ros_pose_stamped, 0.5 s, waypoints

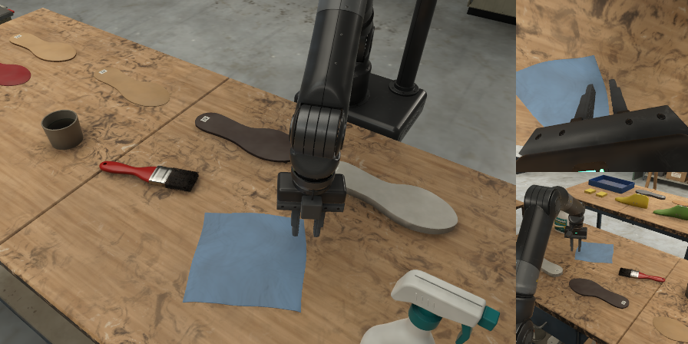R 659 219 36, 1 0 -100, -53 85 0, 28. Camera 1116 432 653, -59 -41 -69, -57 82 0
pose: {position: {x: 0.6585, y: 0.2188, z: 0.0362}, orientation: {x: -0.274, y: 0.962, z: -0.001, w: 0.003}}
gripper: {position: 0.0276}

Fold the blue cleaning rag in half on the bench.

pose: {position: {x: 0.6596, y: 0.2184, z: 0.0088}, orientation: {x: -0.292, y: 0.956, z: -0.001, w: 0.002}}
